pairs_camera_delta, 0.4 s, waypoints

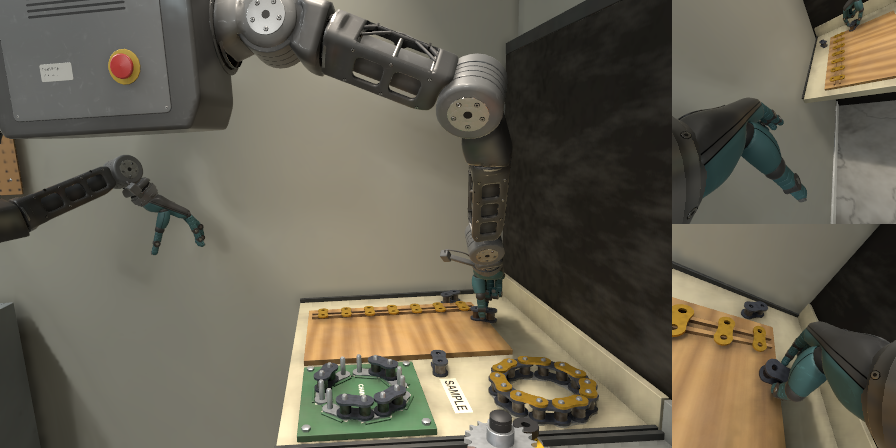R 352 203 1097, 7 97 22, 43 -23 87, 19, tips 15 23 124, 15 71 125, 6 43 74, -10 40 66. L -397 56 1161, 6 98 18, -79 15 -59, 96, tips 15 12 123, 21 -106 124, 4 -106 125, -13 -107 122. Base. Camera 456, -5 -98 -18

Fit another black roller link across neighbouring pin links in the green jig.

R: position x=+0 y=+11 z=+2 rotation rx=+0.0 ry=+0.0 rz=+0.0 grip=-13 thumb thumb_x=+0 thumb_y=+12 thumb_z=+0 index index_x=+0 index_y=-12 index_z=+0 middle middle_x=+0 middle_y=+0 middle_z=+0 ring ring_x=+0 ring_y=+0 ring_z=+1 | L: position x=+0 y=+0 z=+0 thumb thumb_x=+0 thumb_y=+0 thumb_z=+0 index index_x=+0 index_y=+0 index_z=+0 middle middle_x=+0 middle_y=+0 middle_z=+0 ring ring_x=+0 ring_y=+0 ring_z=+0 | base forward=+0 left=+0 turn_left=+0.0
